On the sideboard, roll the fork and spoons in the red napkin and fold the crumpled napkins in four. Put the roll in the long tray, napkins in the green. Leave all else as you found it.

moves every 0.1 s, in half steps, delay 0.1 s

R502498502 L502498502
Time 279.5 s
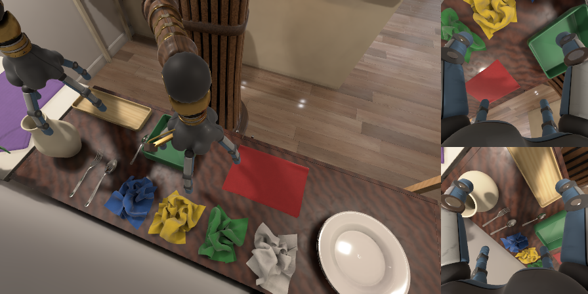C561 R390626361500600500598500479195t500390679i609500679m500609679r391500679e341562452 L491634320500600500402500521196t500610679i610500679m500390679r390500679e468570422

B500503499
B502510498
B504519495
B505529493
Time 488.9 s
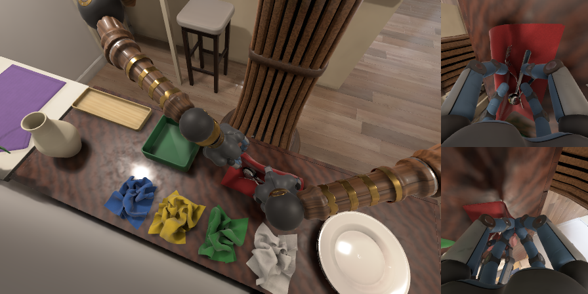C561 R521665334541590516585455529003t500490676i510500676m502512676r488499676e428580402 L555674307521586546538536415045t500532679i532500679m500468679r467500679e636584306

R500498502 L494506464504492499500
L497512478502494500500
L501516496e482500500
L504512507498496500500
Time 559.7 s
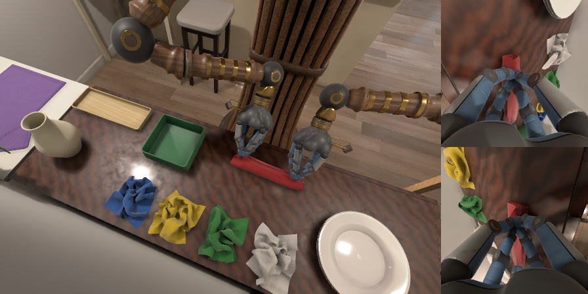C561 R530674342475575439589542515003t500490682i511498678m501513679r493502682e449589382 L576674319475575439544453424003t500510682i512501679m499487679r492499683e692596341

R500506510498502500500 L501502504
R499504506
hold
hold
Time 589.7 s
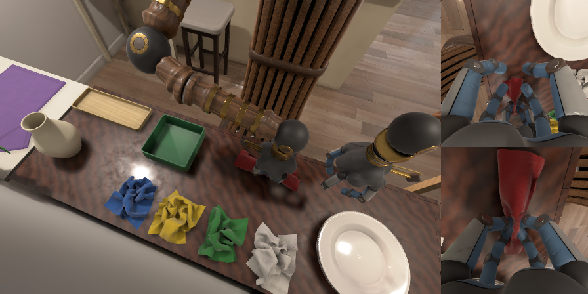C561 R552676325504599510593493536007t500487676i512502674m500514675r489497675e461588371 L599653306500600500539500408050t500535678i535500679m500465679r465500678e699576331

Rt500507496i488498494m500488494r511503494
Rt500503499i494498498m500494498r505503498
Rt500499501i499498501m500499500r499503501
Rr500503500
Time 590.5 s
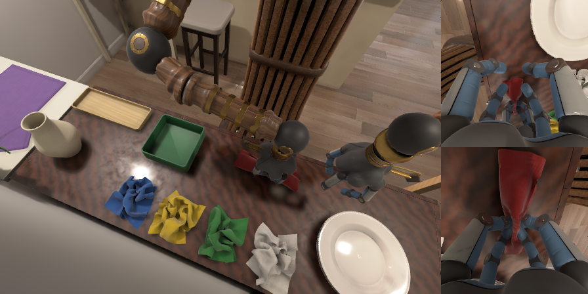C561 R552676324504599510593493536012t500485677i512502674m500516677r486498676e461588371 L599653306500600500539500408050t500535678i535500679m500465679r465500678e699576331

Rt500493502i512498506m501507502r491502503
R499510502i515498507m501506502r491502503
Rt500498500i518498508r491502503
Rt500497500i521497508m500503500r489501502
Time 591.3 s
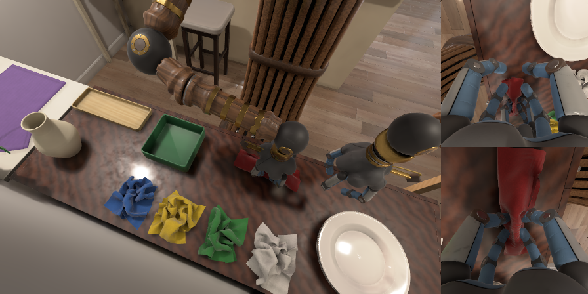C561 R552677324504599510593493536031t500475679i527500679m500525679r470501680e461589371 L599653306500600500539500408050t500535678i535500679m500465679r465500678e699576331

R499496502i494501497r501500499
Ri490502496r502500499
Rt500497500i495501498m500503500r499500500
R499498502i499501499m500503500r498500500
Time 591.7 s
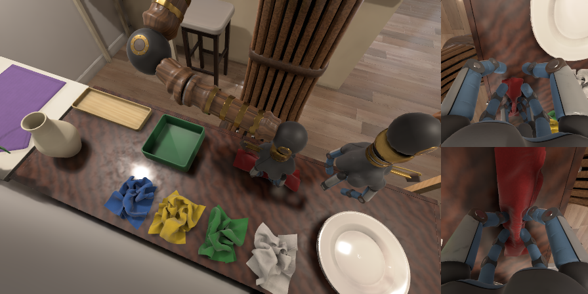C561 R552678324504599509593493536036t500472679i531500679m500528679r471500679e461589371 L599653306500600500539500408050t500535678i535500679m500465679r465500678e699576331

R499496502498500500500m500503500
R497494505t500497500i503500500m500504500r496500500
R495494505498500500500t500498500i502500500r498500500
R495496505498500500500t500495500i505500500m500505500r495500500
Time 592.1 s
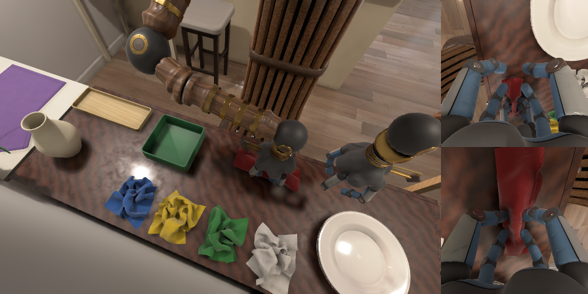C561 R551677325504600508593493536044t500468679i532500679m500532679r468500679e460589371 L599653306500600500539500408050t500535678i535500679m500465679r465500678e699576331

R495496505498500500500t500498500i502500500m500502500r498500500
R495494505498500500500t500495500i505500500m500506500r494500500
R497494505497500503500t500498500i502500500m500502500r498500500
R497494505t500494500i506500500m500506500r494500500
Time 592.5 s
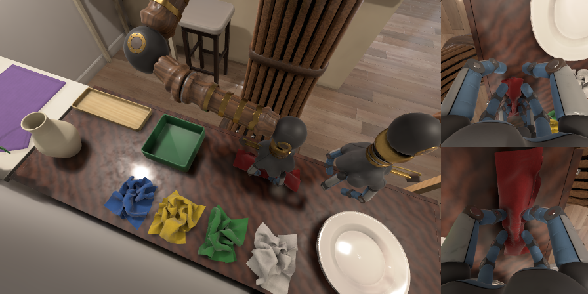C561 R551676325503600507593494536051t500465679i535500679m500535679r465500679e459588372 L599653306500600500539500408050t500535678i535500679m500465679r465500678e699576331

R495494505498500500500t500498500i502500500m500502500r498500500
R495494505t500494500i507500500m500507500r494500500
R495496505498500500500t500498500i502500500m500502500r498500500
R497496505t500494500i507500500m500507500r493500500
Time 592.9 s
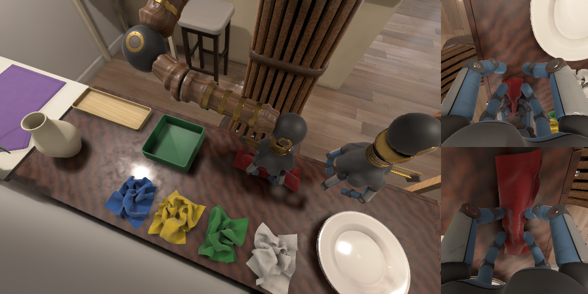C561 R550675326502600505593496536061t500460679i540500679m500540679r460500679e458588372 L599653306500600500539500408050t500535678i535500679m500465679r465500678e699576331

R497494505498500500500t500498500i502500500m500502500r498500500
R495494505496500501500t500494500i507500500m500507500r493500500
R495494505t500498500i502500500m500502500r498500500
R495494505498500500500t500494500i507500500m500507500r493500500
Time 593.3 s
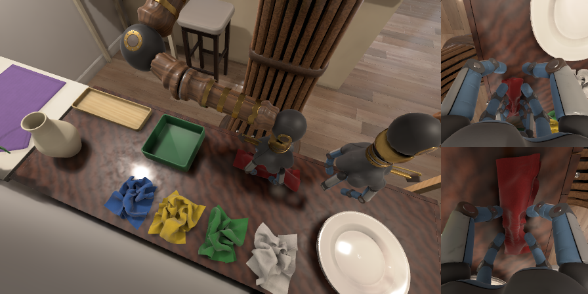C561 R549674326502600503593497536074t500453679i547500679m500547679r454500679e457588373 L599653306500600500539500408050t500535678i535500679m500465679r465500678e699576331

R495496505t500498500i502500500m500502500r498500500
R495496505499500502500t500493500i507500500m500507500r493500500
R497494505t500498500i502500500m500502500r498500500
R497494505498500500500t500494500i507500500m500507500r493500500e497492497
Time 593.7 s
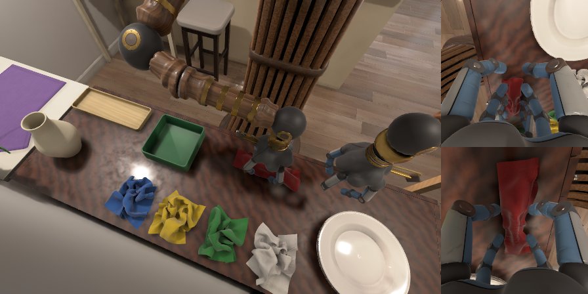C561 R548674327501600502593498536082t500449679i551500679m500551679r450500679e456587373 L599653306500600500539500408050t500535678i535500679m500465679r465500678e699576331

R495496505496500501500t500499500i502500500m500502500r498500500
R495496505t500494500i506500500m500506500r494500500
R497494505t500498500i502500500m500502500r498500500
Rt500496500i504500500m500504500r496500500
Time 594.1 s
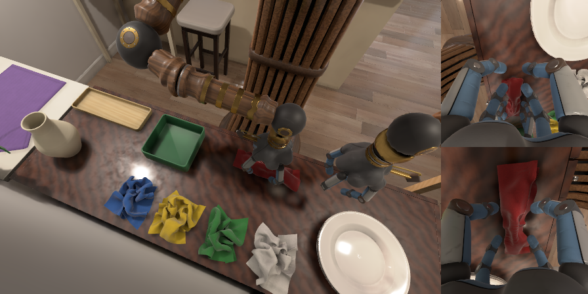C561 R547673327500600500593500536094t500443679i557500679m500557679r443500679e455586373 L599653306500600500539500408050t500535678i535500679m500465679r465500678e699576331

R499498502
R499498502498500500500
hold
hold
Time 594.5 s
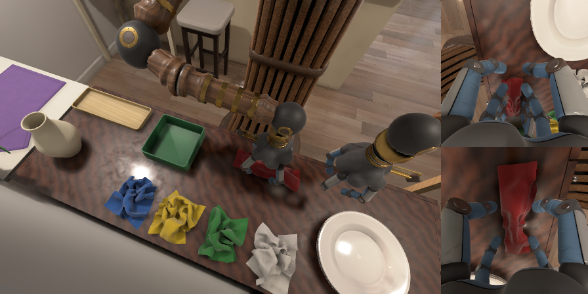C561 R547672327500600500593500536099t500441679i559500679m500559679r441500679e455586373 L599653306500600500539500408050t500535678i535500679m500465679r465500678e699576331

L497500503
R497498503 L493502506t500503500i502500500m500497500r497500500
R495498505 L487506507
R493496506 L481508508500500502500t500503500i503500500m500497500r497500500
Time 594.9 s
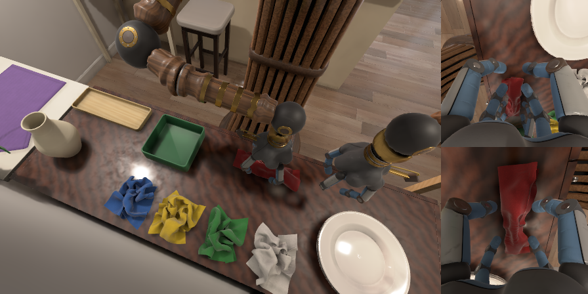C561 R547672328500600500593500536099t500440679i559500679m500560679r441500679e455586373 L598654306500600500539500408051t500535678i536500679m500465679r465500679e699577331

R489496507500500498500 L476510510t500503500i503500500m500497500r497500500
R487496507 L474510512t500503500i504500500m500497500r497500500
R486494509 L472512513498502500500t500504500i504500500m500496500r495500500
R484494510 L472512513500502502500
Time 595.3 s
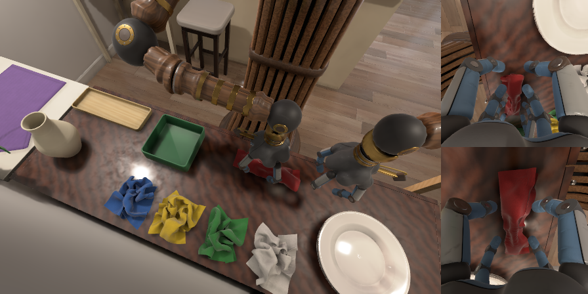C561 R545672328501600499593500536099t500440679i559500679m500560679r441500679e453586375 L594656308500600501539501408059t500540679i539500679m500461679r461500678e695579330

R482494510500500498500 L472512513500502502500t500504500i505500500m500495500r495500500
R480494513 L474512512i503500500e476522495
R480492513 L472512513t500505500i505500500m500495500r495500500
R480492511500500498500 L472512513500502502500t500503500m500497500r497500500
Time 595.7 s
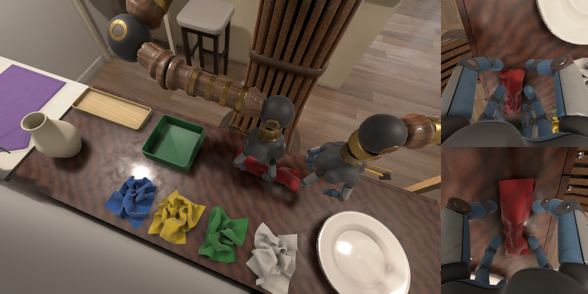C561 R541670331502600499593499536099t500440679i559500679m500560679r441500679e449585378 L587660310499600501538501408070t500544679i544500679m500456679r455500679e691583328

R482492510 L472514513t500505500i505500500m500495500r495500500
R482494510 L474514512t500503500m500497500r497500500
R482494510 L474512512t500505500i506500500m500494500r495500500
R482494510500500498500 L472512513500502502500t500503500i503500500m500497500r497500500
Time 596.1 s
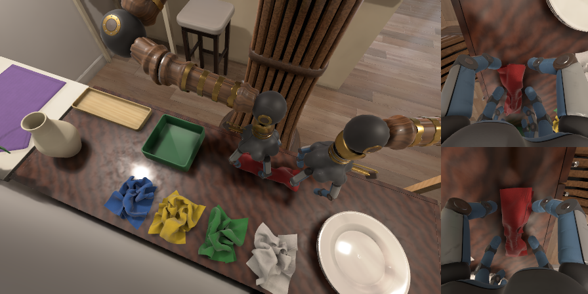C561 R537669333502600499593498536099t500440679i559500679m500560679r441500679e445584382 L581663312498600501537502407079t500550679i549500679m500451679r451500679e686587327

R484494510 L472512513t500505500i505500500m500494500r495500500
R488494509 L474512512t500503500i503500500m500497500r497500500
R491496506 L476510512t500504500i505500500m500495500r495500500
R493498506 L479508509i503500500m500497500r497500500
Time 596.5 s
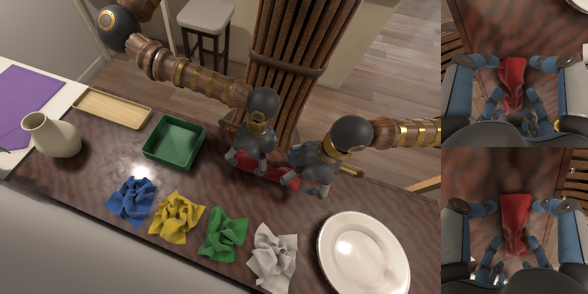C561 R534668334503600499593497536099t500440679i559500679m500560679r441500679e441583385 L575666315497600502536503407090t500555679i554500679m500446679r446500679e681589326

R495498505 L487506507500502502500t500503500i503500500m500497500r497500500
L493504506
R499498502
L499498502
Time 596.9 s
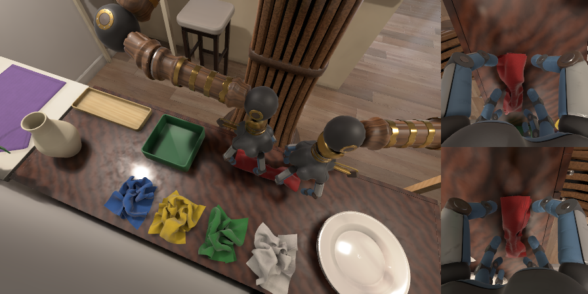C561 R533668335503600499593497536099t500440679i559500679m500560679r441500679e440583385 L572668316497600502536503407096t500558679i557500679m500442679r443500679e678591325

hold
hold
R500502502 L499502502
R500506502 L499506502
R499512502 L499512502
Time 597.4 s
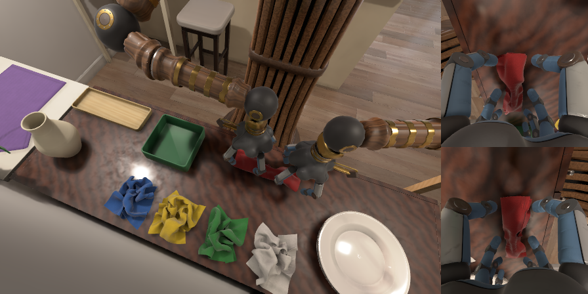C561 R533668335503600499593497536099t500440679i559500679m500560679r441500679e440583385 L572668316496600502536503407096t500558679i558500679m500442679r443500679e678591325

R499516502 L499516502
R499522502 L497522503
R497528503 L497528503
R497530503 L497530503
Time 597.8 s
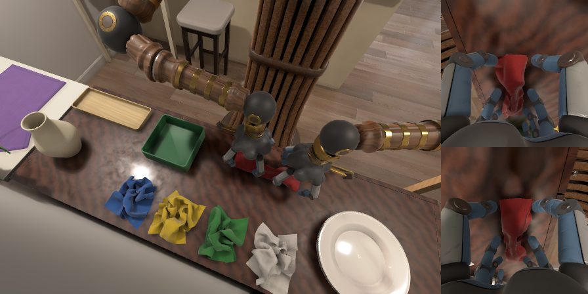C561 R533672335503600499593497536099t500440679i559500679m500560679r441500679e441585386 L572672316496600502536503407096t500558679i558500679m500442679r443500679e677593326

R497528503 L497528503
R499524504498500499500 L497524503
R499520504 L497518503
R497514503 L499512502
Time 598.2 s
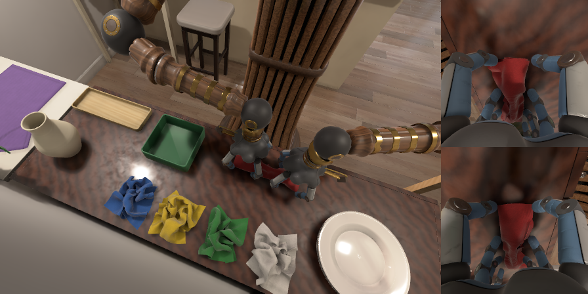C561 R532679335504600498593497536099t500440679i559500679m500560679r441500679e442587388 L571679316496600502536503407096t500558679i558500679m500442679r443500679e676595327

R499506502500500500500 L500508502
R500502502
hold
Ri501500500
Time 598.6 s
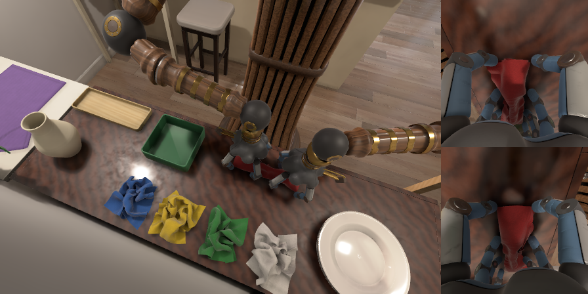C561 R532680335504600499593497536099t500440679i559500679m500560679r441500679e442588388 L571680316496600502536503407096t500558679i557500679m500442679r443500679e676595327

Rt500502500i498500500m500498500r502500500 Lt500498500i498500500m500503500r502500500
Rt500505499i494500499m500494499r507500499 Li497500500m500504499r504500500
Rt500509498i488500498m500488498r513500497 Lt500494499i491500498m500510498r509500498
Rt500511497i484500496m500485496r515500496 Lt500490498i486500497m500515497r514500497
Rt500507499i490500498m500491498r509500498 Lm500511498r511500498
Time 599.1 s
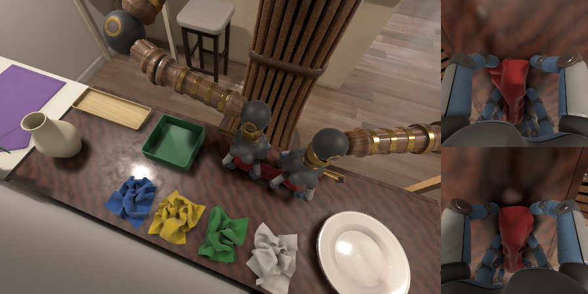C561 R532681335504600499593497536084t500447678i551500678m500551678r450500677e442588388 L571681316496600502536503407085t500554678i552500678m500449678r449500678e676595327

Ri496500500m500496500r503500500 L499498502i493500499
Rt500499501i502500501m500502501r498500501 Lt500497500m500503500r503500500
Rt500495501i507500502m500506502r493500502 Lt500499501i500500501m500500501r500500501
Rt500493501i509500502m500509502r491500502e501494494 Lt500500501i502500501m500499501r498500501
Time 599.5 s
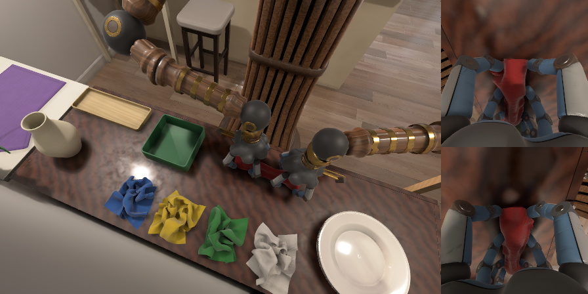C561 R532681335504600498593497536074t500452677i545500677m500546677r455500677e442588388 L571680316496600502536503407070t500547677i543500676m500457676r457500676e676596327

Rt500495501i508500502r492500502 Li502500502r498500501
Lm500499501
Rt500502500i501500500m500499500r500500501 Lt500500501i501500501m500498501r499500501
Ri495500499m500494499r506500499 Lt500501501i502500501m500497501r498500501
R498500500t500507499i489500498m500488498r512500497 L500500502t500503501i504500501m500496501r496500501
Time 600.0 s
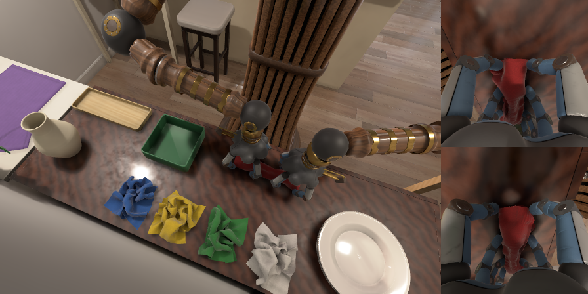C561 R532680335504600498593497536088t500446679i553500678m500554679r446500679e442587388 L571681316496600502536503407071t500547678i545500678m500456678r456500678e676595327

Rt500510497i484500496m500484496r516500495 Li505500501m500495501r495500501
Rt500508498i489500497m500489497r511500497 Lt500503500
Rt500504500i496500500m500496500r504500500 Lt500503500i504500500
Rt500500501r500500501 Lt500501500i501500500m500501500r501500500
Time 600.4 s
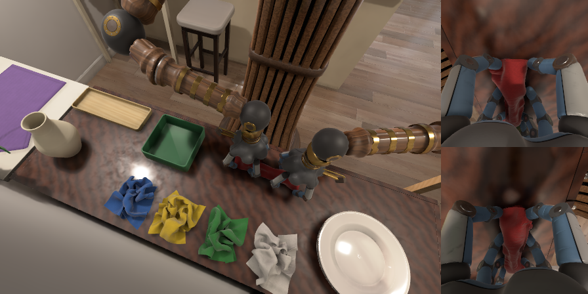C561 R532681335504600498593497536065t500456676i539500675m501540676r460500675e442587388 L571681316496600502536503407079t500549679i548500679m500451679r451500679e676595327

Rt500498501i504500502m499503501r497500501 Lt500495499i494500499m500507498r506500498
Rt500496501i507500502m499506501r493500502 Lt500491498i488500497m500513496r512500496
Rt500495502i510500503m499509502r491500503 Lt500489497i485500495m500515495r515500495
Rt500496501i508500502m500507502 Li489500497m500510497r511500497
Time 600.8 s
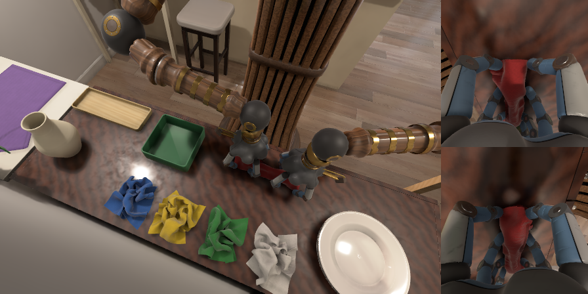C561 R532681335504600498593497536068t500455677i542500677m500543677r458500677e442587388 L571681316497600502536503407069t500546678i544500677m500457677r456500677e676595327

Rr496500501 Lt500497500i497500500m500503500r503500500
Ri504500500r498500500 Lt500500501i502500502m500498502r498500502
Rt500502500i498500500m500497499r504500499 Lt500502501i503500502m500497502r497500502
Rt500506499i491500498m500491498r510500498 Lt500503501i505500502m500495502r495500502
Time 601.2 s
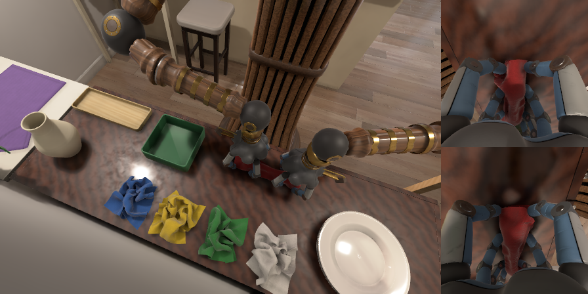C561 R532680335504600498593497536079t500451679i548500678m500549679r451500679e442587388 L571681316496600502536503407056t500539677i536500676m500464676r464500676e676596327

Rt500510497i485500496m500485495r515500495 Lt500505502i508500502m500492502r492500502
Rt500510497i486500496m500486496r514500496 Li508500502m500492502r492500502
Rt500508498i489500497m500489497r511500497 Lt500501501i500500501m500500501r500500501
R500500500i494500499m500494499 Lt500496499i492500498m500509498r508500498
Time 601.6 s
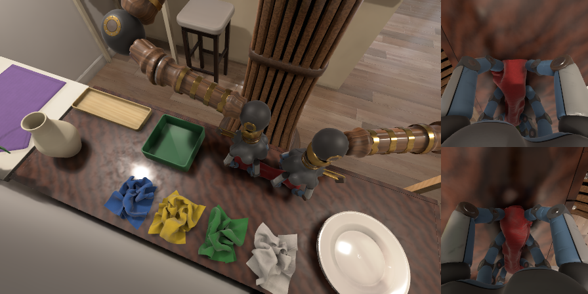C561 R532681335504600498593497536057t500460676i536500675m500537675r463500675e442587388 L571681316496600502536503407067t500543678i542500678m500457678r457500678e676596327

Rt500501501i499500501m500499501r502501501 Lt500492497i485500496m500515495r515500496
Rt500499502i503500502m500502502r498501502 Lt500491497i487500496m500514495r513500496
Rt500498502i504500502 L499500502i491500497m500509497
Rt500498501i504500502m499503501r496501502 Lt500496499i494500498m500507498r506500498
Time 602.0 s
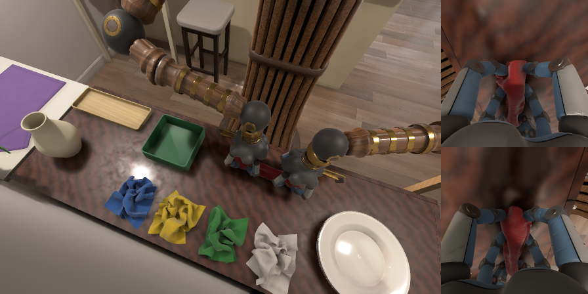C561 R532681334504600498593497536052t500463677i533500676m501535676r467499675e442587388 L571681316496600502536503407047t500535676i529500675m501469675r469501675e676596327

R499502502t500497501i506500502m499505502r493500503 L500500502t500499501i499500501m499503500r503499500
Ri504500502m500504502r494500503 Lt500499501i500500501m499504500r503499500
Rt500499501i504500502m500503502r493500504 Lt500497499i497500499m498507498r506498498
Rt500501500i498500500m500498500r498500502 Lt500497499i497500499m498506498r506498498
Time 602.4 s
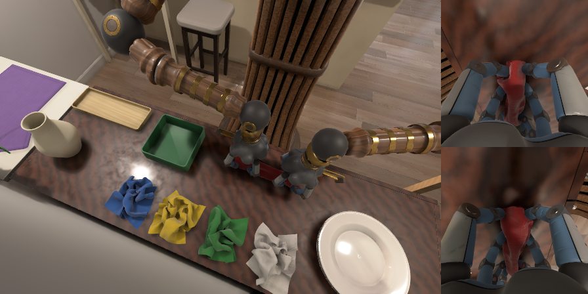C561 R532680334504600498593497536060t500460678i538500678m500540679r465500676e442587388 L571681316496600502536503407044t500533676i527500675m502470676r470502676e676596327

Rt500506498i492500497m500491497r504500499 Lt500500501i500500501m498503500r503498500
Rt500509497i486500495m500486495r510500497 Lt500501501m498503499
R499504502t500509497i488500495m500486494r511500496 Lt500497499i496500499m498509497r508498497
R499504502i491500497m500489496 L500500502t500495498i494500497m498510496r510498496
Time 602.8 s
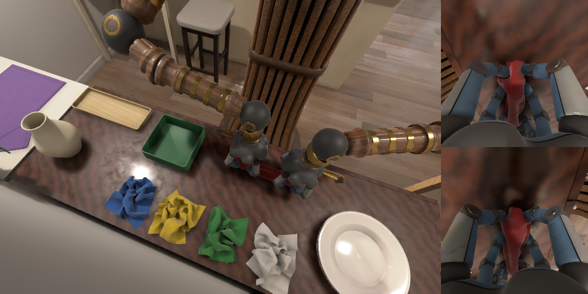C561 R532681334504600498593497536046t500467676i530500675m500532676r469500676e442587388 L571681316496600502536503407043t500532676i526500675m501470677r470502677e676596327

Rt500504499i494500499r507501498 Li494500498
Rm500494499r506501499 Lt500497500m498510496
Rt500502500i496500499r506501499 Li497500500r509497497
R499502502t500502500i496500499m499494499r507501499 Lt500498500m497511496
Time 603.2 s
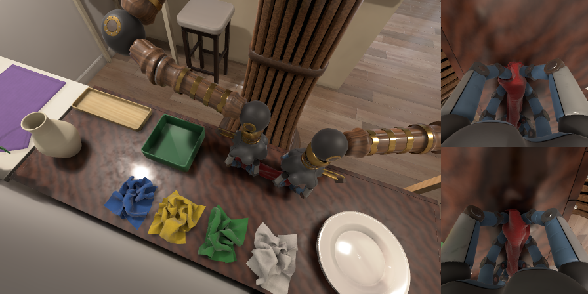C561 R532681334504600498593497536035t500472675i524500674m501526675r474499674e442588388 L571681316496600502536503407036t500527675i521500673m503472676r472503676e676596327

Rt500503500i496500499m499494498r507501498 L500500500t500498499i497500499r510497496
Ri496500499r507501498 Lt500497499m497511496
Rt500503500i495500499m500493498r507501498 Li497500499m497511496r511496496
R499504502r507501498
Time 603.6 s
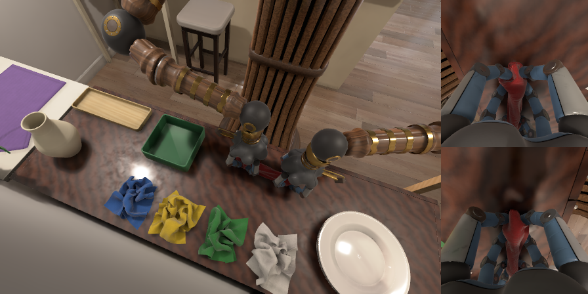C561 R532681334504600498593497536031t500474675i522501674m500525675r476499675e442588388 L571681316496600502536503407032t500525674i519500673m503473676r472504676e675596327

Rt500503500i495499499m500493498r507501498 Lm497511496
Rt500503499r507501498 Lt500499500r511496495
Rt500503499i496499498m499494497r507501498 Li497500499m497512495
Rt500503499i496500498r507501498 Lt500498500r512496495
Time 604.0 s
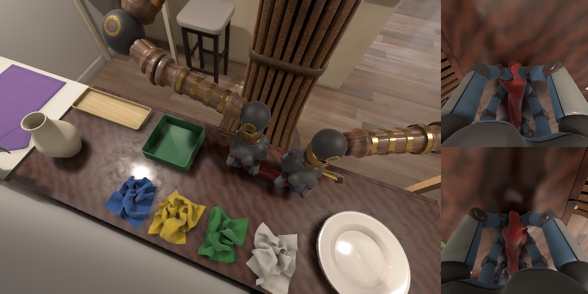C561 R532681334504600498593497536025t500477675i519500674m501522675r478499674e442588388 L571681316496600502536503407032t500524674i518500673m503473677r473504677e675596327

R497504503m499494497
Ri496500499m499494498
Rr507500498 Lt500498500m497513495r513497495
Rt500502500 Li497500499
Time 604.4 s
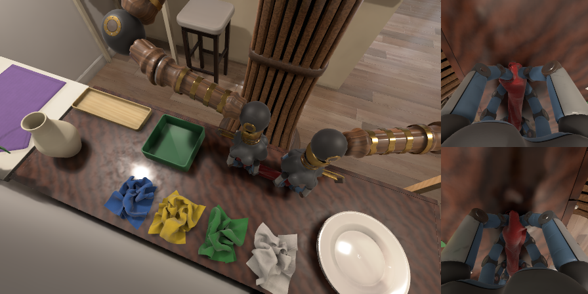C561 R532681334504600498593497536023t500478675i518501674m501521674r479500674e442587388 L571681316496600502536503407030t500523675i518500673m503473677r473503677e675596327

Ri495499498 Li496500499m497513494
Rt500503499m499493497 Lt500497499m497514494r514497494
Ri494499498r508500497 Li495500499
Rt500503499
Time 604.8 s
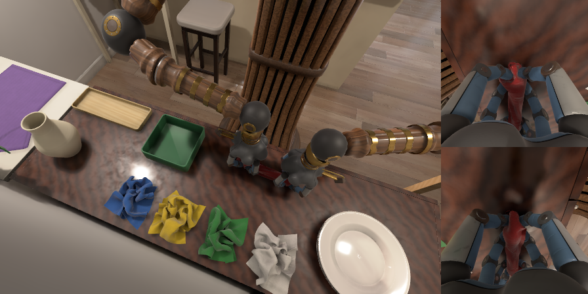C561 R532681334504600498593497536022t500479675i517501674m501520675r480500675e442587388 L571681316497600502536503407029t500522675i518501674m504474678r473503678e675596327

Rm499493497 Lm496514493
Rt500503499 Li495499498r515497493
hold
Rm498493497 Lt500498499
Rt500503499i494499497m498492497r508500497
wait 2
Rt500500501i499500500m498498499r503500500
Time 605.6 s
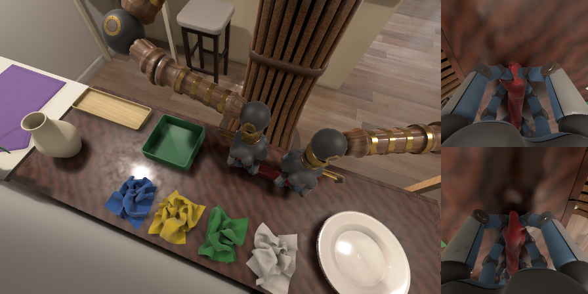C561 R532681334504600498593497536020t500480676i517500675m502520675r481500675e442587388 L571681316497600502536503407028t500522675i517501674m504474678r473503678e675596327

Rt500499501i501500501m498499500r501500501
hold
Ri499499500m498497499r502500500
Rt500501500i498499499m498496499r503500500
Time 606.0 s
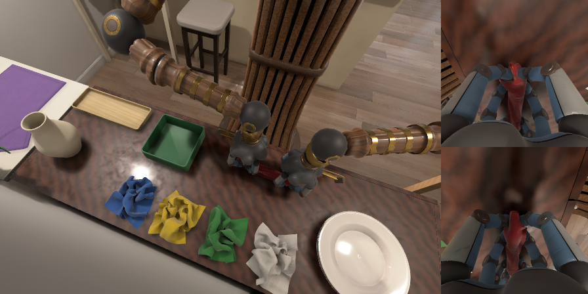C561 R532680334504600498593497536023t500479677i518501676m502521677r481500675e442587388 L571681316497600502536503407028t500522675i517501674m504474678r473503678e675596327

Rt500502499i496499498m498494498r504500499
Ri497500499m498495498
Rt500501500i499500500m498497499r502500500
Rt500499501i501500501m498499500r500500501
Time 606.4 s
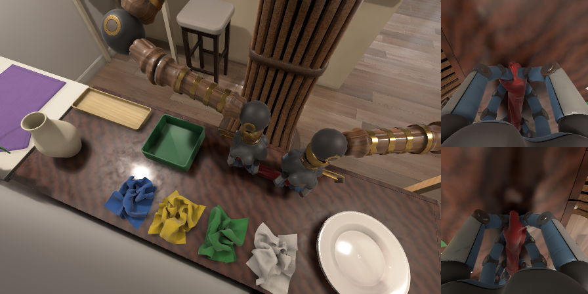C561 R532680334504600498593497536021t500480676i518500676m502521677r481500675e442587388 L571681316497600502536503407028t500522675i517501674m504474678r473503678e675596327

Rt500498501m498500500r499500502
Ri502499501
Rt500498501m498500500r498500502 L500500502
Ri502499501
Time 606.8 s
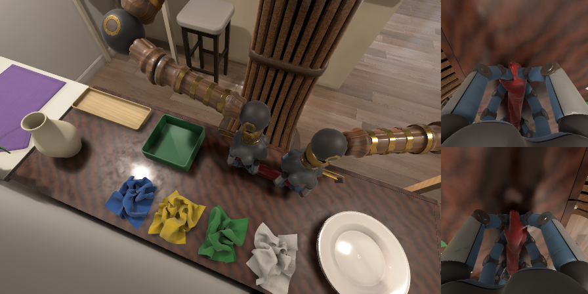C561 R532680334504600498593497536025t500478677i519501677m501522678r481500676e442587388 L571681316497600502536503407028t500522675i517501674m504474678r473503678e675596327

Rm499500500r497500502
Rt500499501i502500501
hold
hold
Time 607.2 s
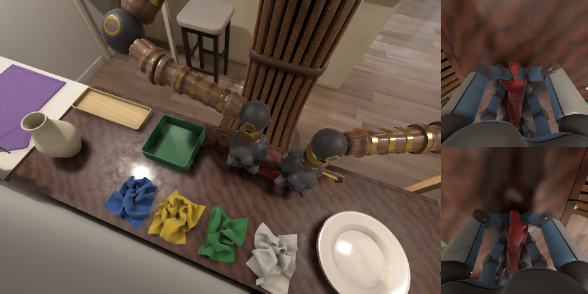C561 R532680334504600498593497536027t500477678i521500678m501524678r481501676e442587388 L571681316497600502536503407027t500522675i517501674m504475678r473503678e675596327

Rr497499503
hold
hold
hold
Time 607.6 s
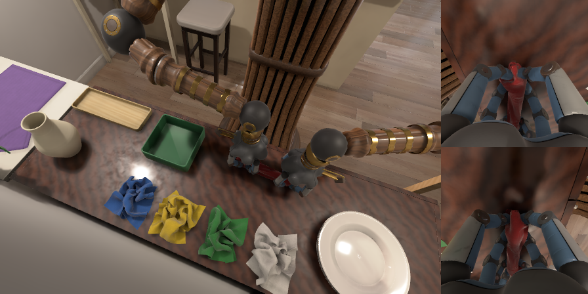C561 R532680334504600498593497536027t500477678i522500678m501524678r481501676e442587388 L571681316497600502536503407027t500521675i517501674m504475678r473504678e675596327

R497504503t500500499i498500499m499497499r498499501 L500498502
R497500505t500504498i494500497m499493497r503499499 L502494501
R497498505t500506497i490500495m499489495r507499497 L502490500t500499500i498499499m496512495r513496495
R497494503t500508496i488500494m499486493r511499495 L502488500t500498500i497500499m496513494r514496494
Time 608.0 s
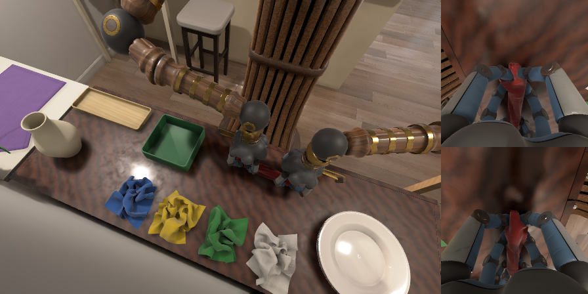C561 R532680334504600498593497536026t500478678i520500677m501523678r480501676e442587388 L571681316497600502536503407027t500521675i516500674m504475678r473504678e675596327

R497490503 L502486501t500498499i496500498m496514493r515497493
R497486503 L502484501t500497499i495500498m496515493r516497493
R497484503 L502482501
R497482503r510501495 L502478501
